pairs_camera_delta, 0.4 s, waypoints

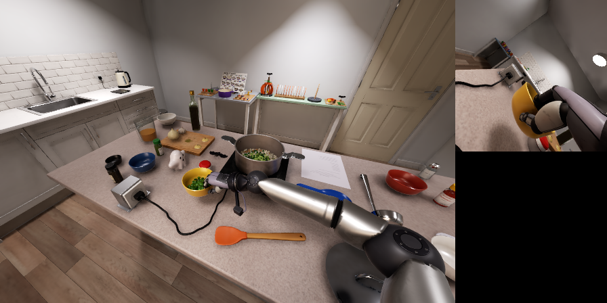R -72 143 564, -43 57 70, -82 -58 -3, 0, tips 15 33 103, 18 44 105, 5 39 104, -11 39 101. Base. Head 23 35. Camera 1467, 0 -81 -58

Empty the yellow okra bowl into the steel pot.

position x=+20 y=-52 z=-13 rotation rx=-1.8 ry=+5.2 rz=+7.9 thumb thumb_x=+0 thumb_y=+35 thumb_z=-22 index index_x=-2 index_y=-24 index_z=-14 middle middle_x=+0 middle_y=-9 middle_z=-6 ring ring_x=+2 ring_y=-4 ring_z=-3 | base forward=+0 left=+0 turn_left=+0.0 | head pan=-0.1 tilt=+0.0
